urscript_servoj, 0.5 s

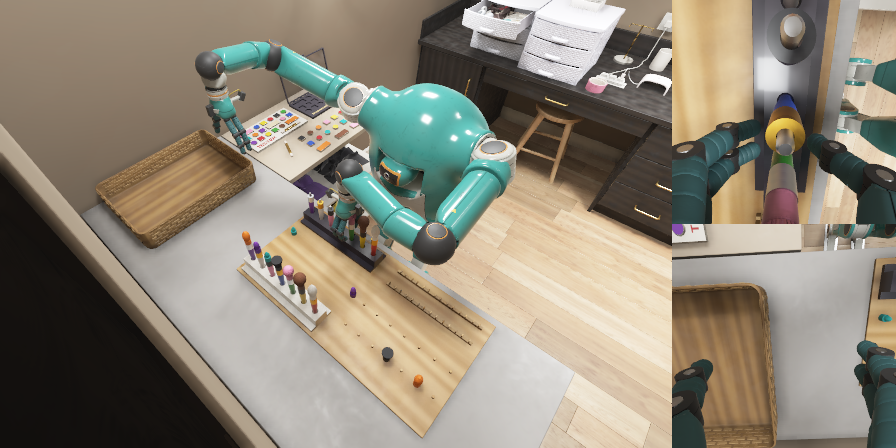R joints 77 105 -34 99 108 -107 -68, 414 -460 265, 0 0 -100, 0 100 0, 126, tips 0 -75 146, 12 74 147, -12 74 147. L joints 108 33 -75 116 -91 89 -73, 339 -33 82, 1 0 -100, -100 1 -1, 41, tips 0 30 145, 12 -29 146, -12 -29 146. Torso joints 417. Base. Camera 881 430 955, -47 -45 -76, -67 74 -2
servoj([1.3447, 1.8314, -0.5877, 1.7197, 1.8849, -1.8679, -1.1785]) # right
rq_move(0) # right
set_thumb([0.000, -0.075, 0.146]) # right
set_index([0.012, 0.074, 0.147]) # right
set_middle([-0.012, 0.074, 0.147]) # right
servoj([1.8906, 0.5687, -1.3054, 2.0328, -1.5882, 1.5566, -1.2785]) # left
rq_move(171) # left
set_thumb([0.000, 0.030, 0.145]) # left
set_index([0.012, -0.029, 0.146]) # left
set_middle([-0.012, -0.029, 0.146]) # left
set_torso([0.417])
set_base([0.000, 0.000, 0.0000])

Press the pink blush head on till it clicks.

servoj([1.3431, 1.8302, -0.5891, 1.7196, 1.8839, -1.8664, -1.1787]) # right
servoj([1.9907, 0.6060, -1.2166, 2.0213, -1.4344, 1.6138, -1.2892]) # left
rq_move(172) # left
set_thumb([0.000, 0.029, 0.145]) # left
set_torso([0.418])
